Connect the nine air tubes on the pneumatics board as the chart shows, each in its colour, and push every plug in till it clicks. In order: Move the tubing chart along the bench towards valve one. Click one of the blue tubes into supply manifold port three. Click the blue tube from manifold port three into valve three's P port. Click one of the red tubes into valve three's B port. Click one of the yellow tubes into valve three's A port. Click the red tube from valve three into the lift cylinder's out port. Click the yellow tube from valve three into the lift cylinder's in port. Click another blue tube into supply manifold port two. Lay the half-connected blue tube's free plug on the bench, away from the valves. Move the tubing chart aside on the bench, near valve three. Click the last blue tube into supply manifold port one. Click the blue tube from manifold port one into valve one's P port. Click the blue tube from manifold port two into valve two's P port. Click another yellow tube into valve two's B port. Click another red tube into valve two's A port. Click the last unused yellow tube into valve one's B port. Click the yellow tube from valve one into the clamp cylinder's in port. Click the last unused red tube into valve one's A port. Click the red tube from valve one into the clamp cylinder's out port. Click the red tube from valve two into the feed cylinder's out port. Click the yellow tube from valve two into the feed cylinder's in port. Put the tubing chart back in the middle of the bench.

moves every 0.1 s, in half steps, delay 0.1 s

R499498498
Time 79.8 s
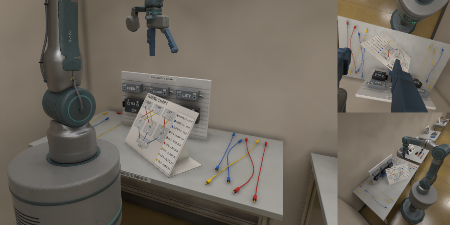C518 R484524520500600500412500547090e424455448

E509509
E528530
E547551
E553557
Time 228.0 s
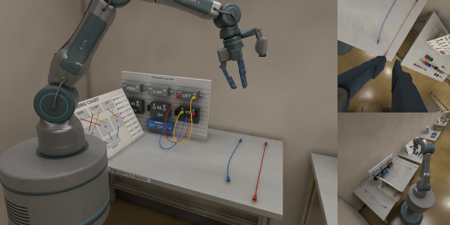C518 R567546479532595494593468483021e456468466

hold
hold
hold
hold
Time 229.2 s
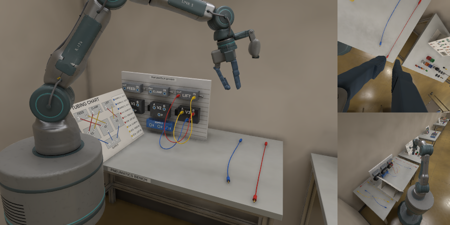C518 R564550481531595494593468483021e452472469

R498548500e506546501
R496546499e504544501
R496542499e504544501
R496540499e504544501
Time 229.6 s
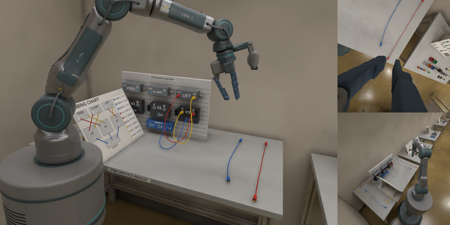C518 R564560481531595494593468483021e452482469

R498538498e504544501
R498534498e504544501
R498538498e504544501
R496540499e504544501
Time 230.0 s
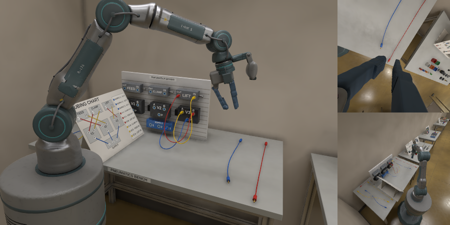C518 R564569481531595494593468483021e453491469

R496538499e502544502
R496536501e502544502
R498536500e504544501
R498536498e504544501
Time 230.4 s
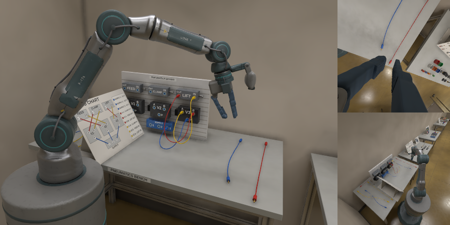C518 R564577481531595494593468483021e452498469

R498536498e504544499
R496528499e502542500
R496516499e502532500
hold
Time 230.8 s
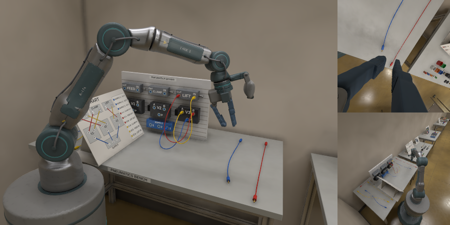C518 R564586481531595494593468483021e452507469

hold
hold
hold
R498500500
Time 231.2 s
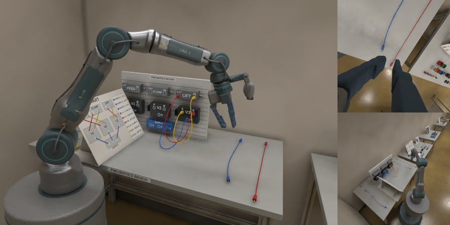C518 R564586481531595494593468483021e452508469

R498504500
R496526499
R492554500
R490580500
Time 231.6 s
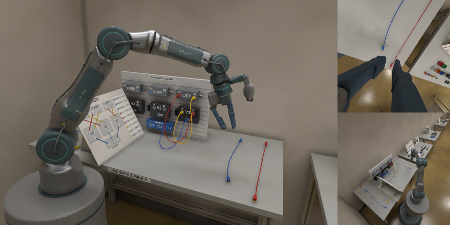C518 R564591481531595494593468483021e453509469

R488598500
R486614501
R488618502
R494610499500500498500
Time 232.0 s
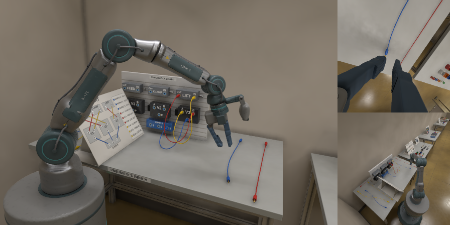C518 R562614482531595494593468483021e459513470

R502592498
R507568497
R509546496
R506522499
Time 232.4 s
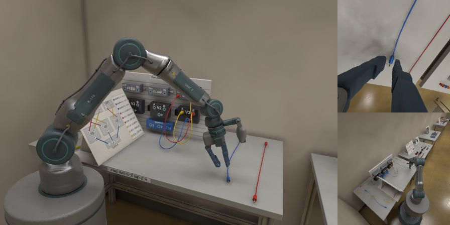C518 R563633481532595493593468483021e466519471

hold
hold
hold
hold
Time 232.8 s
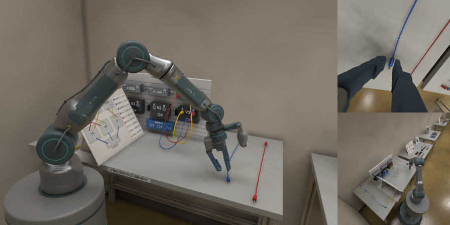C518 R564635481532595494593467483021e467519471

R502508498
R506518497
R511528496
R513530495502500500500
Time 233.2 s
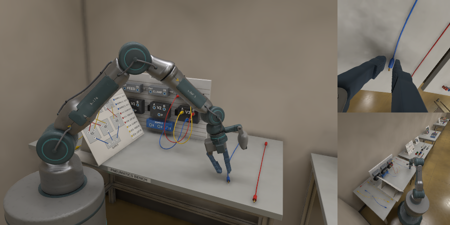C518 R566639481532595494593467483021e470522472

R511528496
R509522496
R506514497
R504508497
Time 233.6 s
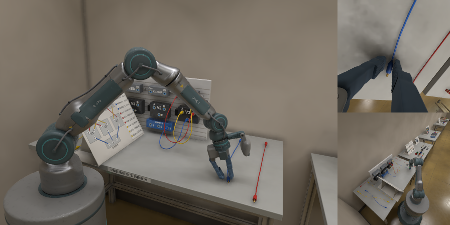C518 R568645480532595494593468483021e474526472

R500504498
R498504500
R498506500
R498508500
R498510500
R500510500500502498488
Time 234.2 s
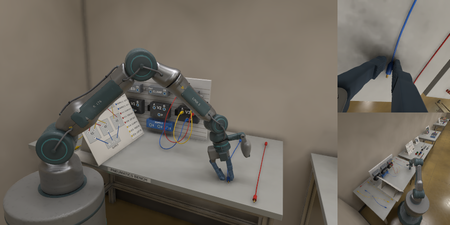C518 R568645480531595494593468483020e474526472

hold
hold
hold
hold
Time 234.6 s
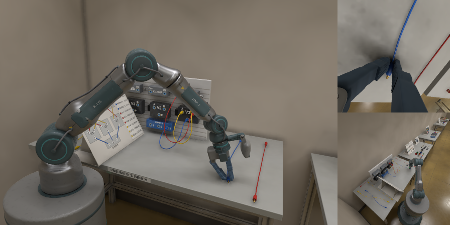C518 R568646480532595494593467482011e474527472

hold
R498482498500498500500
R493456497500496500500
R478428490500490502500
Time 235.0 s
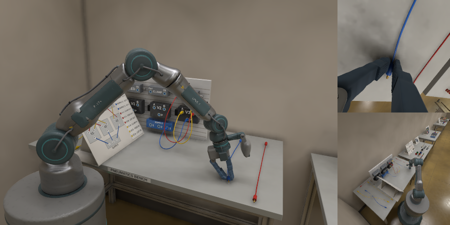C518 R568642480532595494593467483011e472524471

R461414485500480502500
R451408481501472504500
R445408480501466506500
R439416481498460506500
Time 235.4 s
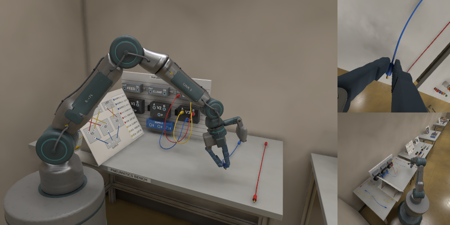C518 R560626477531595499595469499011e462515468

R434424487498456506500
R432436493497454506500
R429448497499452508500
R426462504498452508500
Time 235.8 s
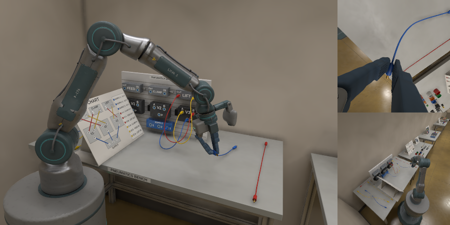C518 R544610475526596508590473535011e444504463

R426470510495450507500
R426480520495448506500
R426486525496450507500
R426492531496450505500
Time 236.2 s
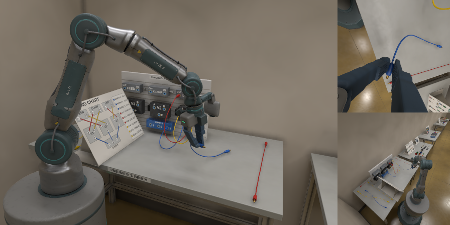C518 R531605478519597512574477563011e435500462

R427496536496450504500
R428498540496450504500
R432500546494450502500
R432502550494450501500
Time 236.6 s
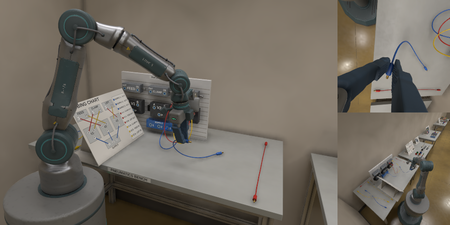C518 R514605487512598514541482589011e424497463

R432502552495450503500
R435502556494452502500
R439506559496452501500
R442508564496452499500
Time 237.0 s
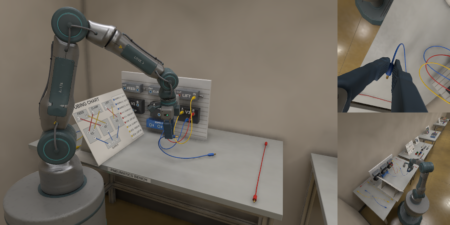C518 R500607500506599512506487599011e418496465

R444508568496454498500
R448510573496454498500
R451512575498454500500
R453514580498454500500
